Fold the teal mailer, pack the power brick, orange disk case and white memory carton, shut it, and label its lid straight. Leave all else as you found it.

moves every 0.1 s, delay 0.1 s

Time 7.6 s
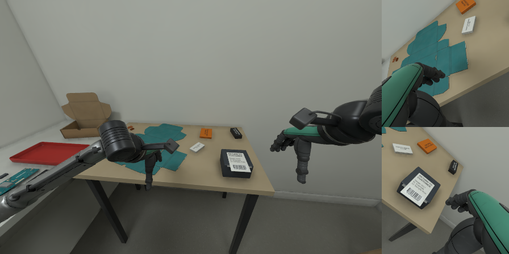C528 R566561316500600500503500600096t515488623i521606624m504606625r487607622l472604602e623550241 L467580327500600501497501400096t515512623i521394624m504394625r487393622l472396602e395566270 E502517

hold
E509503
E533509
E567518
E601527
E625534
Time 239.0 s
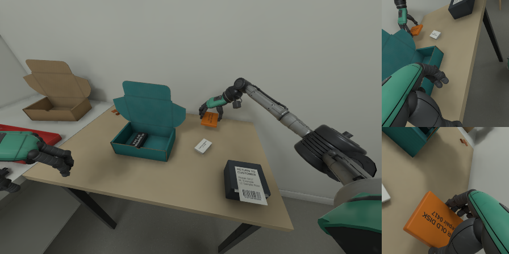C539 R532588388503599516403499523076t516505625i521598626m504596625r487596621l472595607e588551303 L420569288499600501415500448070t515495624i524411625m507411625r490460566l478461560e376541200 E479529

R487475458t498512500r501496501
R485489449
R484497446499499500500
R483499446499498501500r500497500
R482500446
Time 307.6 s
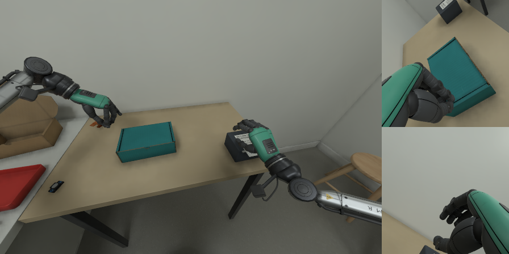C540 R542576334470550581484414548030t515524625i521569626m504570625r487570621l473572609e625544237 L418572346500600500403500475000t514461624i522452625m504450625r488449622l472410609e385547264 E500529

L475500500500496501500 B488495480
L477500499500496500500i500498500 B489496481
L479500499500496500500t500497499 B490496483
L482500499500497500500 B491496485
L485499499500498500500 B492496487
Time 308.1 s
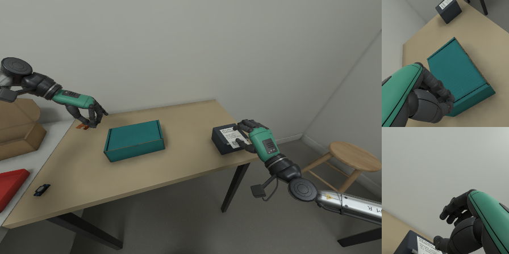C540 R542576334470550581484414548030t515524625i521569626m504570625r487570621l473572609e626544237 L405572346500600500405500468000t514461624i522452625m504450625r488449622l472410609e383546262 E500529

L487499499500498500500 B494497489
L489500499 B495498491
L491500500500499500500 B496498494
L494501500500499500500 B497499496
hold
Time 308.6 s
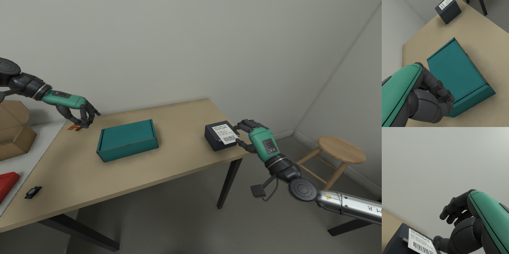C540 R542576334470550581484414548030t515524625i521569626m504570625r487570621l473572609e626544237 L399572345500600500406500465000t514461624i521452625m504450625r488449622l472410609e383546261 E500529

hold
hold
E504500
E518500
E535500
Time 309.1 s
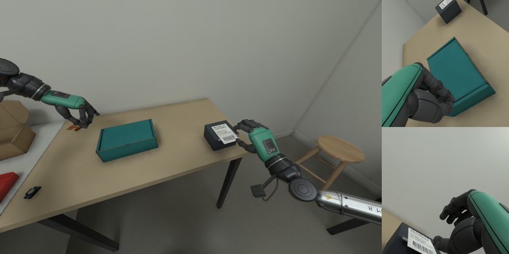C540 R543576334470550581484414548030t515524625i521569626m504570625r487570621l473572609e626544237 L398572345500600500407500464000t514461624i521452625m504450625r488449622l472410609e383546261 E500529

E542500
E532500
hold
hold
hold
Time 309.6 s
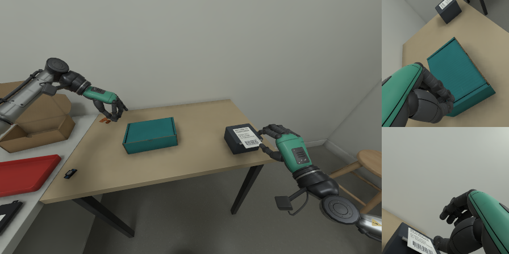C539 R559576326483550585492414550030t515524625i521569626m504570625r487570621l473572609e626544217 L418572360500600500402500479000t514461624i521452625m504450625r488449622l472410609e389546279 E509529

hold
hold
hold
R500508499
R501518499
R501527499
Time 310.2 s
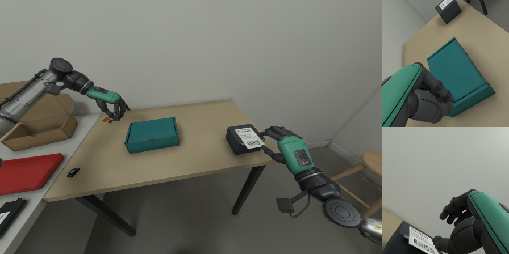C539 R560578326484550585492414550030t515524625i521569626m504570625r487570621l473572609e626544216 L419572360500600500402500480000t514461624i521452625m504450625r488449622l472410609e390546280 E510529

R502530501
R500524506
R499515512
R498507516499501500500
R497503516
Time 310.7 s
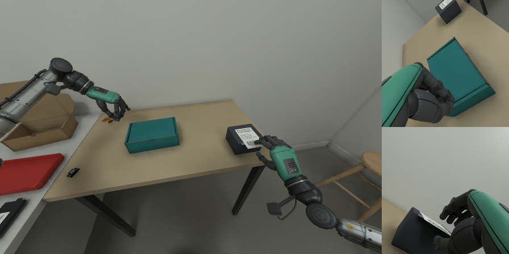C539 R560590329484550585492414550030t515524625i521569626m504570625r487570621l473572609e624551221 L419572360500600500402500480000t514461624i521452625m504450625r488449622l472410609e390546280 E510529

R497500513500500500500 Lt501496499
R498499509
hold
hold
hold
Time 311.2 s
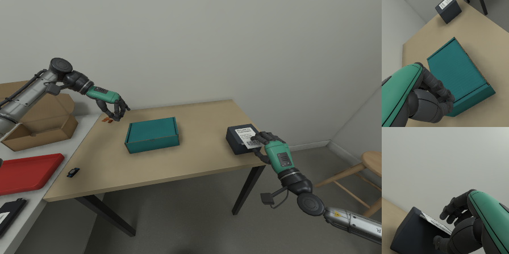C539 R559590334484551585492414550030t515524625i521569626m504570625r487570621l473572609e623553226 L419572360500600500402500480000t514460624i522451625m504450625r488449622l472410609e390546280 E510529

hold
R500500500t500504500i500496500m500498501r500497500l500497500
Rt500506500i500494500m500496501r500495500l500495500
Rt500506500i500494500m500495500l500495500
Rt500505500i500494500m500494500r500495500l500495500
Rt500505500i500494500m500494500r500495500l500495500
Rt500505500i500494500m500494500r500495500l500495500
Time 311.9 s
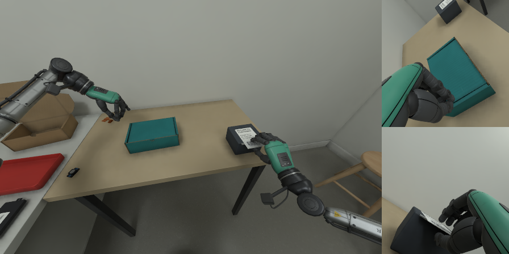C539 R559590334484551585492414550018t515531625i521562626m504564626r487565622l473566609e623553226 L419572360500600500402500480000t514460624i522451625m504450625r488449622l472410609e390546280 E510529

Rt500505500i500493500m500494500r500495500l500495500
Rt500505500i500493500m500494500r500495500l500495500
Rt500505500i500493500m500494500r500495500l500495500
Rt500506499i500498499m500494499r500495500l500495500 Lt501497499
Rt500507499m500497499r500495500l500495500
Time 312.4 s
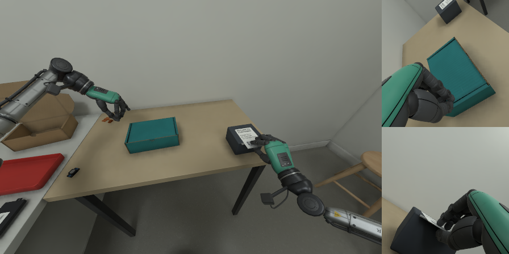C539 R559590334484551585492414550003t515537625i522554627m504555626r487557622l473559609e623553226 L419572360500600500402500480000t514460624i522451625m504450625r488449622l472410609e390546280 E510529

Rt501509497i499492497m500497498r500491500l500492500
Rt502517493i499488495m500495497
Rt503522490i498485494m501493496r501496498
Rm501495498r501495498
Ri499488495
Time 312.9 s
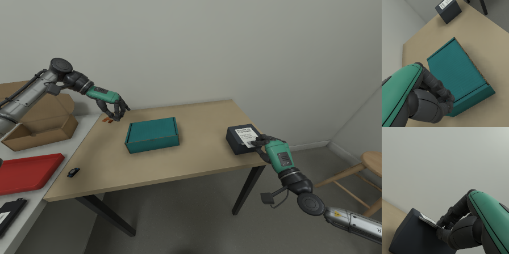C539 R559589334484550585492413549000t515539624i521551626m504552625r487550622l473549609e623553226 L419572360500600500402500480000t514460624i522451625m504450625r488449622l472410609e390546280 E510529

Rr501496498
Rt503520492i500486494r502495498
hold
hold
R500499499 Li500499500
R500493499
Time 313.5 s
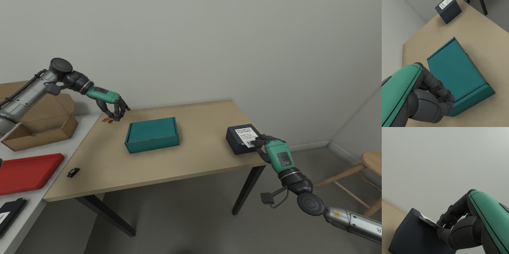C539 R559589334484550585492413549000t516540624i522552626m505552625r488551622l473549609e623553226 L419572360500600500402500480000t514460624i522451625m504450625r488449622l472410609e390546280 E510529

R500480499
R500466498
R495455498
R488453500t502517493m500495497e503485500
R473465506e498496517
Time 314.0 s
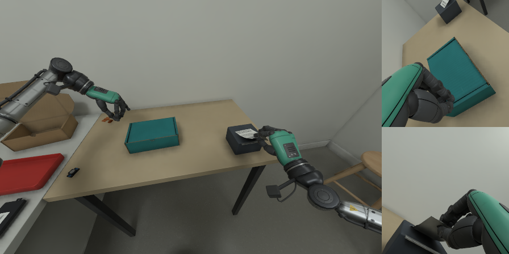C539 R558577334484551585492414550000t515542623i522551626m505553625r488546621l473549609e624548223 L419572360500600500402500480000t514461624i521452625m504450625r488449622l472410609e390546280 E510529

R458481511500499499500e491509534
R450493513e485517544
R448497513501499499500e479519546
R448499513e475519546
R448499513500499500500e471517544
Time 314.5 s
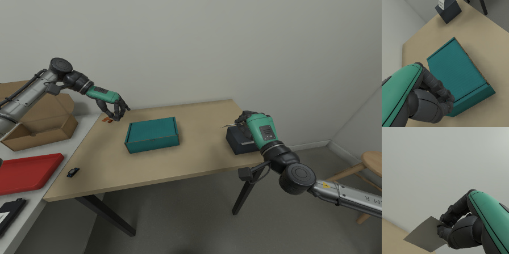C539 R537567339483551584490414550000t515542623i522551626m504553625r488546621l473549609e619552240 L419572360500600500402500480000t514461624i521452625m504450625r488449622l472410609e390546279 E510529

R448500513500499499500e467515542 Li500498500
R448500513501499499500e464513539
R448501513500499499500e461512537
R448500513500499499500e459510533
R449499513e457508530 Li501498500
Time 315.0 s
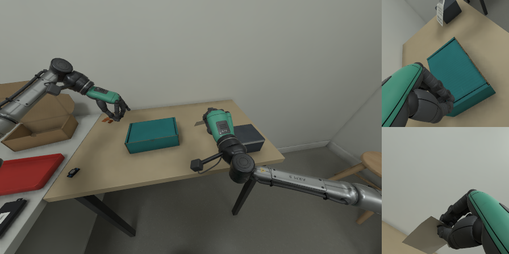C539 R509567346483551584488414550000t515542623i522551626m504553625r488546621l473549609e601560262 L419572360500600500402500480000t514461624i521451625m504450625r488449622l472410609e390546280 E510529

R449498513501498500500e456505526
R449499513e455504523
R448499513e453503520
R448500513500499499500e451502517 Li500498500
R449500513e451499513
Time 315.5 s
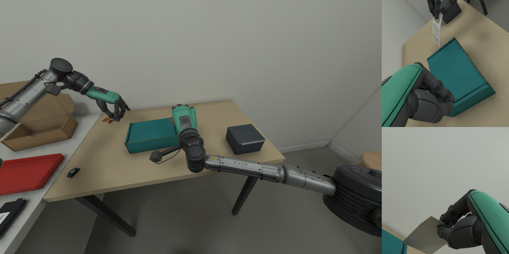C539 R482567354481551584486414549000t515542623i522551626m504553625r488546621l473549609e576563276 L419572360500600500402500480000t514461624i522452625m504450625r488449622l472410609e390546280 E510529

R449499513501499499500e450497509
R451499513501498500500e451496506
R460500510e459496503
R472500507500499500500
R485500504
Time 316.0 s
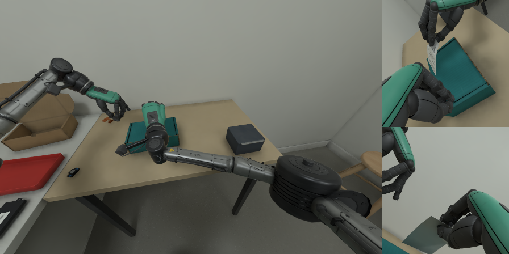C539 R456567361480550584484414548000t515542623i522551626m504553625r488546621l473549609e551562281 L419572360500600500402500480000t514461624i522452625m504450625r488449622l472410609e390546280 E510529

hold
hold
hold
R500504501 L504501502
R500508502 L509502505
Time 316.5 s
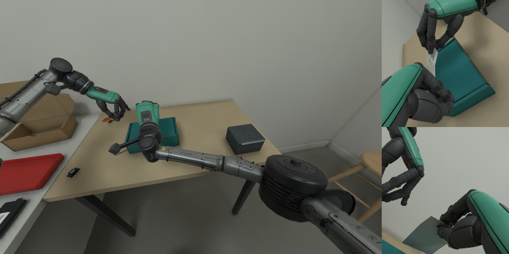C539 R452567362480550584484414548000t515542623i522551626m504553625r488546621l473549609e546561280 L419572360500600500402500480000t514461624i522452625m504450625r488449622l472410609e390546280 E510529

R499513502 L512503506
R499515502t502516493m500494497 L512503506
R499513498 L514504507500499500500
R501511495 L515504508
R502510493 L518505509
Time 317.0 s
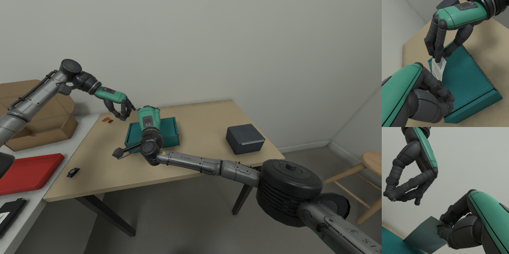C539 R451574362480550584484414548000t515542623i522551626m504553625r488546621l473549609e545564279 L425574363500600500402500480000t514461624i522452625m504450625r488449622l472410609e393547283 E510529

R503511491 L518505510
R502513490 L518505510
R502514491e503504498 L516504509501499500500
R502515492 L513504507
R502515493e501511494 L511503505t500497498
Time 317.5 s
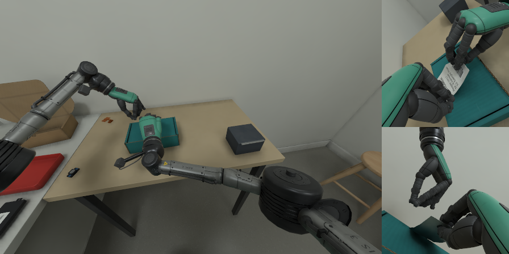C539 R452580358480550584484414548000t515542623i522551626m504553625r488546621l473549609e547567278 L434576368500600500402500479000t514461624i522452625m504450625r488449622l472410609e399548287 E510529

R501515495e500515492 L510502504
R501512497e499512493 L509502504
R501507498 L505502503t501497499
hold
L500500500
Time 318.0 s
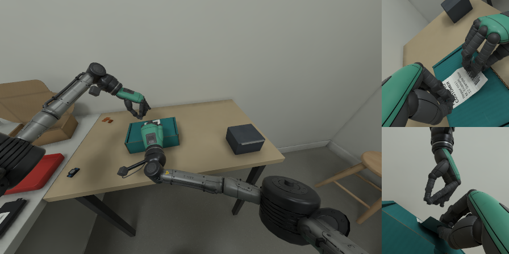C539 R453587356480550584484414548000t515542623i522551626m504553625r488547621l473549609e547572275 L439578371500600501402500478000t513461623i521452625m504450625r488449622l472410609e402549290 E510529

Rt502515494r500498499
R500500500 L501500500
R499500500500501500500 L506503501
R499500500500502500500 L511507503
R499500500500503500500r501497498 L516510504500501500500
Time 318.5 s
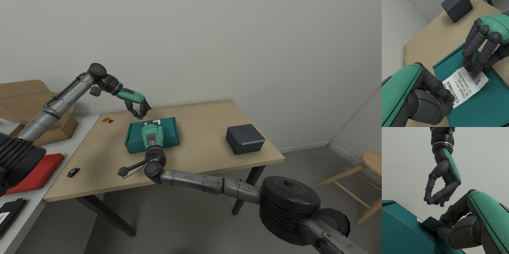C539 R453587356481550584484414548000t515542623i522551626m504553625r488547621l473549609e547573275 L440578371500600501402500478000t514461623i521452625m504450625r488449622l472410609e402549290 E510529

R499500500500503500500 L519512505
R499500499500503500500 L518513504500501500500
L514514503
R499499499500501500500 L509513502
L504511501
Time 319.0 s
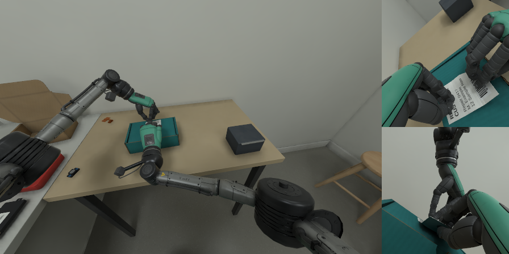C539 R453587356485550585486414549000t515542623i522551626m504553625r488547620l473549609e544573274 L448585373500600500402500480000t514461623i521452625m504450625r488449622l472410609e407552292 E510529

L502509500
R500500500 L502507500i500498500
hold
hold
Rt501511496i499489496m500497499r500499499 Lt502489497i500502499m500501500
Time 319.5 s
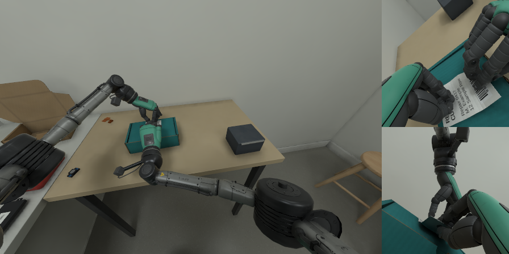C539 R453587356485550585486414548000t516542623i522552626m504552625r488546620l473549609e543573274 L450589374500600501402500480000t514461623i521452625m504452624r488449622l472410609e408553293 E510529

Rt500504499i499496499m500499500r500499500 Lt503481494i499507497m501503499
Rt500499500i500501500m500501500r500501500l500501500 Lt503479492i499508496m501503498
Rt500499500i499501500m500501500r500501500l500502500
Rt500498500i500505501m500502500r500502500l500503500 Lt504480492
Rt500498500i500505501m500503500r500503500l500503500
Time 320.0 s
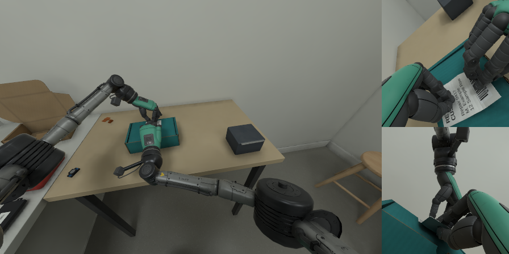C539 R453587356485550585486414549000t515539624i521552626m504553625r488547620l473550609e543573274 L450589374500600501402500480000t513458623i522453624m505451624r488449622l472410609e408553293 E510529

Rt500495500i500504499m500506500r500508500l499507500 Li498508496
Rt500489500i500513499m500509500r500510500l499512500
Rt500487500i500511500r500513501l500510500
Rt500488500i500509500m500505500r499510501l500507500
Rt499492500l500505500 Lm500505498
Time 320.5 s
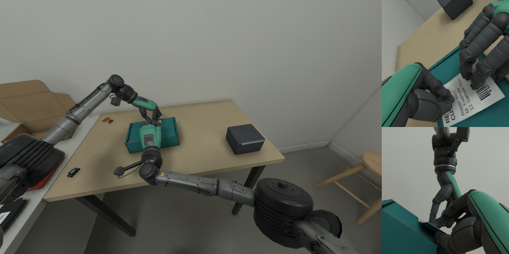C539 R453587356485550585486414549017t516530624i521562625m504562625r488558621l472562609e543573274 L450589374500600501402500480000t513457623i521452625m505451624r488449622l472410609e408553293 E510529

hold
Rr500501500
R500500499
R500499499t498494501
hold
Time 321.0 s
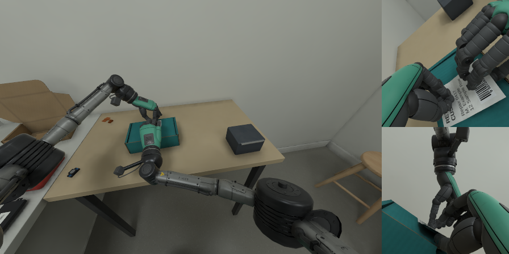C539 R453587356485550585487414548022t516527623i521564626m504564625r487564621l472567609e543573274 L450589374500600501402500480000t513457623i521451625m504451624r488449622l472410609e408553293 E510529

R501499500 Lt503489496i500506497m500503499
R501499500 Lt502499499i501500499m499500500
Rt498497501 Lt502500500i501500500
hold
Rt499499501 Li500500501
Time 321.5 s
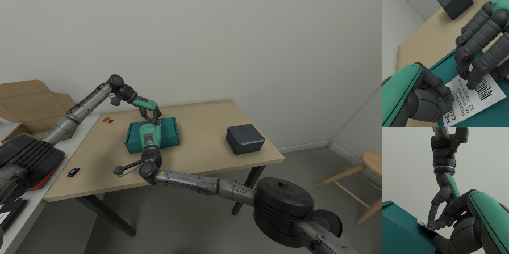C539 R453586356485550585486414548024t515525624i521564626m504564625r488565621l472567609e544573274 L450589374500600501402500480000t513459623i522451625m503451624r488449622l472410609e408553292 E510529

R500500500 Lt501498499
R500499498t499500501 Lt502494498i500501499m501500500
R501497496 Lt503486495i499505498m501503499
R502497494t500502500 Lt504480492i499509496m501504498
R502499491t501505499
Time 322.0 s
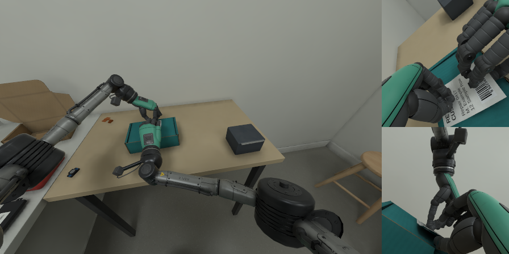C539 R453585355485550585486414549025t514524625i521564626m504564625r488565621l472567609e544573274 L450589374500600501402500480000t513458623i522451625m504451624r488449622l472410609e408553292 E510529

R502500487 Li498509496
R503500484 Lt504483493m500505498
R504500482
R504500481e508503498
R504500483e508503499 Lt504487495i499507497m501503499
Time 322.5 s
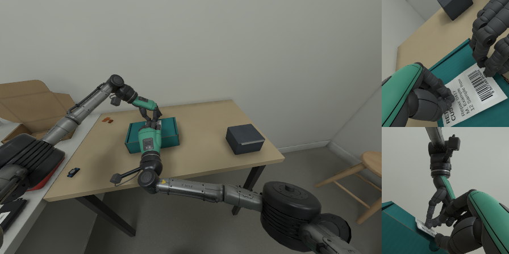C539 R454585347485550585486414549020t515529624i521564626m504564625r488565621l472567609e548576273 L450589374500600501402500480000t513456623i521451625m503451625r488449622l472410609e408553293 E510529

R503500485e506503499 Lt502496498i500503499m501501500
R502501490 Lt502501500i500499500m500499501
Li500499500
hold
R499500501 Lt501499499
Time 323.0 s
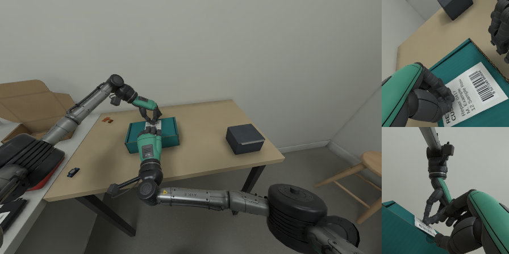C539 R456585341485550585486414549020t515529624i521564626m504564625r488565621l472567609e551577272 L450589374500600501402500480000t513458623i522451625m504451625r488449622l472410609e408553293 E510529

hold
hold
hold
R513496503497500500500 L499498500m500499500
R528493507494500500500 L500494499
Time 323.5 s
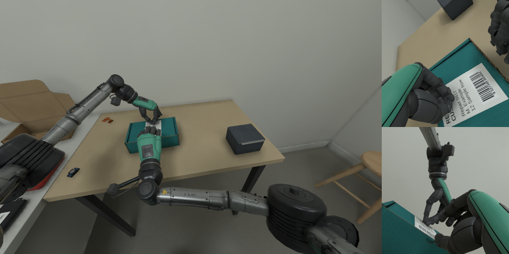C539 R456585341485550585486414549020t515529624i521564626m504564625r488565621l472567609e551577272 L450589374500600501402500480000t513459623i522450625m504451625r488449622l472410609e408553292 E510529

R543489510492500500500e541492502 L502491492
R551487511491500500500e548488501 L504491484m500501500
R555485511490500499500e550486498 L504497480
R555486512489500499500e548484495 L504505481i500501500e485503488
R554486513489500499500e546481493 L502509488m501501500
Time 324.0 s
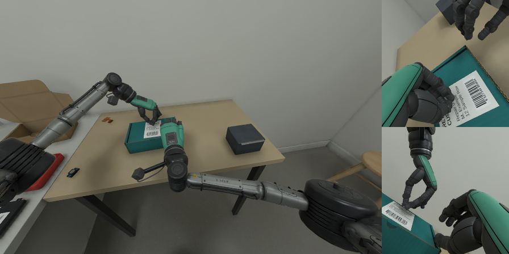C539 R478580345485562577486422561020t515529624i521564626m504564625r488565621l472567609e572572272 L451586368500600501402500480000t513458623i522450625m503450625r488449622l472410609e403554289 E510529

R552487512490500499500e542480491 L501510496t501498500
R543489509492500500500e534482491
R531491507494500500500
R517495504 L499497500
L500493498
